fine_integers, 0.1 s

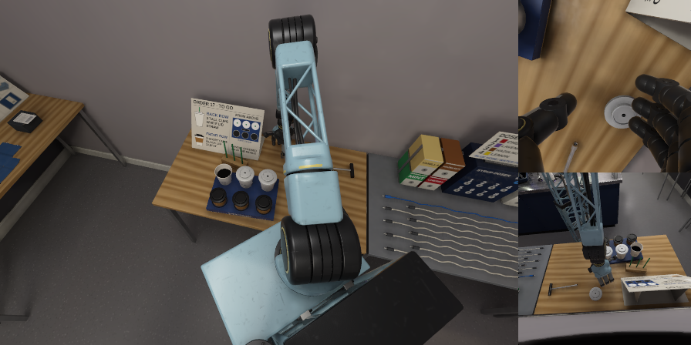R 649 -337 138, 3 -1 -100, 94 -34 3, 69, tips 0 -47 176, 30 45 179, 0 45 178, -30 45 178. Base. Camera 0 169 1176, 47 -26 -84, -49 -87 0
64890,-33651,13804,25550,17922,297,6853,0,-4697,17561,3034,4497,17859,0,4486,17805,-3034,4454,17796,0,0,0

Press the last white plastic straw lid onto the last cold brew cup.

65859,-38913,11493,25497,17853,353,6822,0,-4706,17555,3034,4541,17875,0,4472,17813,-3034,4444,17798,29,-1,-4
